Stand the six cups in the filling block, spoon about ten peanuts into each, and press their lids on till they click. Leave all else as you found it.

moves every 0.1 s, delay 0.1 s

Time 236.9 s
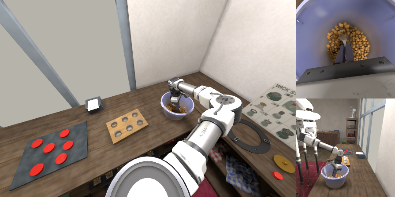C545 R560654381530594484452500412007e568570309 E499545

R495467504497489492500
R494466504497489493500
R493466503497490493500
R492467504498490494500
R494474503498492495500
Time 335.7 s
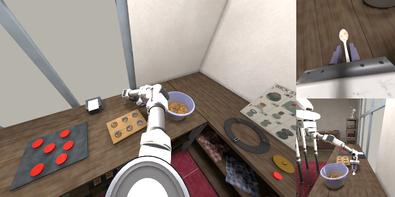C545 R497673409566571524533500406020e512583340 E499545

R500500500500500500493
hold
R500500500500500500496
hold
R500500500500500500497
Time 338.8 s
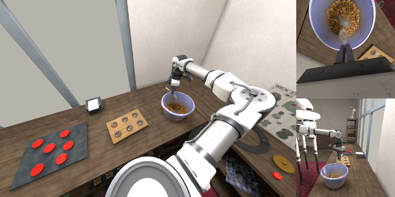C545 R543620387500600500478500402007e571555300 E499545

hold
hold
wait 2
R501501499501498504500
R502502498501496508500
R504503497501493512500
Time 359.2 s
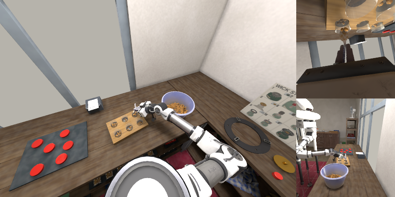C545 R475647370424548544450500414007e578616275 E499545

R505504495510508515500
R503503496507506510500
R502502498504503506500
R501501499502501503500
R501501499501501502500
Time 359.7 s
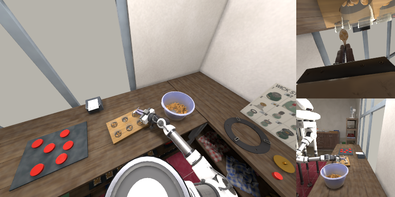C545 R478649368423522559439500421007e570635256 E499545

hold
hold
hold
R499494501498498497500
R499486502496496493500
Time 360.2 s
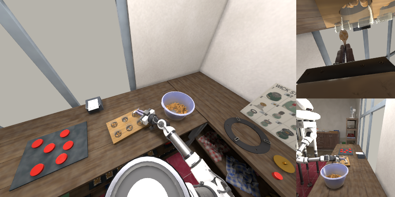C545 R478649368423520560438499421007e569637254 E499545

R500478504493495490500
R503472505491494488500
R515469507492495488500
R528469509493497488500
R540470511493499489500
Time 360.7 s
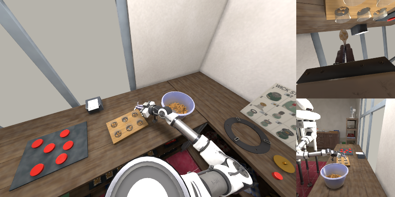C545 R480637370423540550446500416007e580616268 E499545

R546471512492499489500
R549474512493499489500
R550477513493498488500
R553481513493498488500
R554485514493499489500
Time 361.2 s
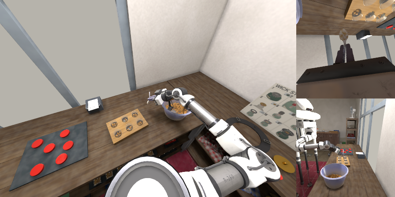C545 R504623376433562541447500415007e586595272 E499545

R556492514493499489500
R556497514493499488500
R557503514493499488500
R555509514493499488500
R543522514495499491500
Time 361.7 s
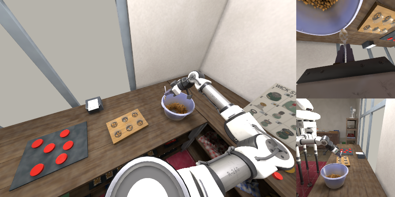C545 R533619384447579531449500414007e586582278 E499545

R528535514497500494500
R509544512
R494545510500500500500
R490540506501500502500
R493535503
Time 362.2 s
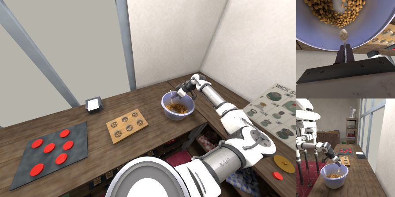C545 R545636390454585526450500413007e583586285 E499545

R497531501
R500529500
R503524498
R507521496500500499500
R514514493499500497500
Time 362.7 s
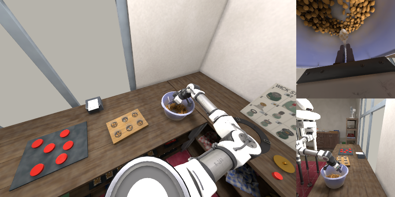C545 R544652391452584527450500413007e582595285 E499545

R519510489497500495500
R522506487495500490500
R522505487492500486500
R519503489491500484500
R514504492490500483500
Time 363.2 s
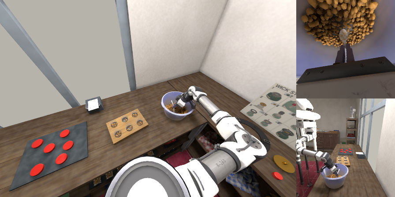C545 R553658385464591521450500413007e583591284 E499545

R510505495490500483500
R508506496490500482500
R507506497490500482500
R505506497490500483500
R505506497490500483500
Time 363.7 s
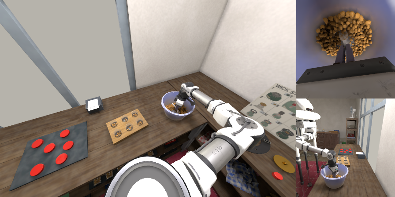C545 R559660382494600504450500413007e579580294 E499545

R505503497490500483500
R505495497492500485500
R505487497493500487500
R503482498494499489500
R500478500495497491500
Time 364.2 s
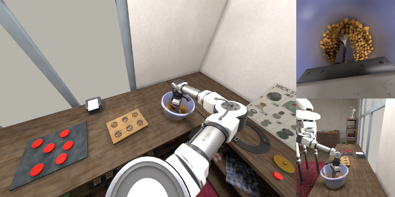C545 R561660381522597488450500413007e572573305 E499545

R498473502496494492500
R497469503496492492500
R496467504496490492500
R495466503496489492500
R493465503497489492500
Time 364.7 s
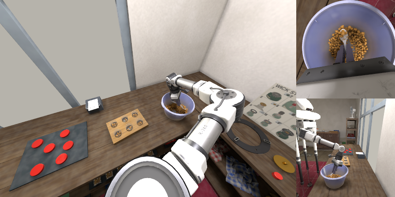C545 R561645382538591484461501408007e566563310 E499545

R493466503498489493500
R494473503498491494500
R496482502498494496500
R498491501
R499496500
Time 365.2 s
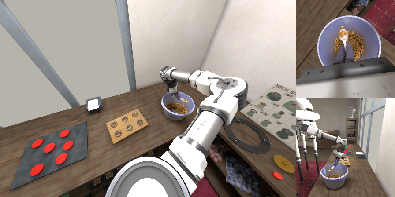C545 R557630383551585488477501403007e562553311 E499545

hold
hold
hold
hold
R494500499500499499500
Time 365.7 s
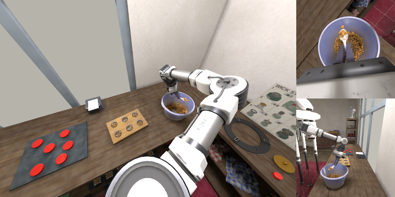C545 R557629383551585488478500403007e562553311 E499545

R486500497500498499500e500501500
R477499494500496500500
R470499492500495500500
R461499491500494500500
R454500489500494500500
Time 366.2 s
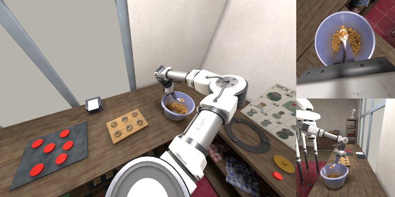C545 R548629381552585491483500402007e561552311 E499545

R450501488500493500500
R450502488500493500500
R450502488500493500500
R450503488500493500500
R450504487500493500500
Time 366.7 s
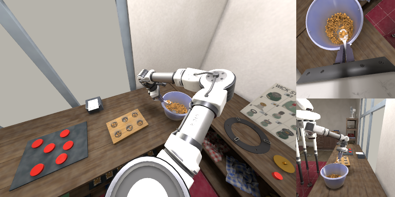C545 R523629375553585498495501400007e554550317 E499545

R450505487500493500500
R451506488500493500500
R450507488499493500500
R450508488499493500500
R451508488500493500500
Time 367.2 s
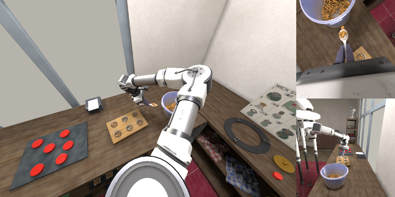C545 R497632368553584505508501400007e541552326 E499545

R451508488500493500500
R451509487500493500500
R450511487500493500500
R451511488500493500500
R451512488500493500500e460516512
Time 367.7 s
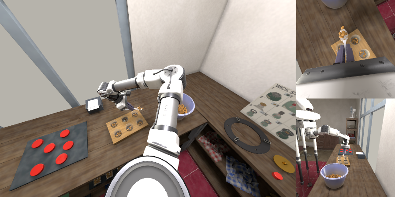C545 R471637361553584512521500402007e522556335 E499545

R452512488500492500500e459513509
R452513488500492500500e454503505
R454514489500493501500e455500502
R461515491500494501500
R472518494500495502500
